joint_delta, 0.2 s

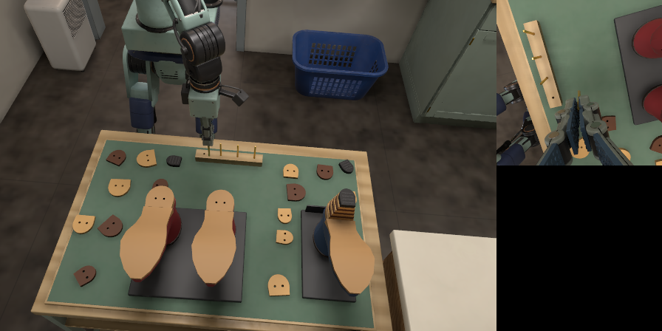R joints -2 29 29 107 -19 49 -51, 453 197 199, 0 0 -100, 100 2 0, 3. Torso joints 413. Base. Camera 1050 302 932, -58 0 -82, -6 100 5

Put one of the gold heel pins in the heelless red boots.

R484538500371501590483497 B500500500
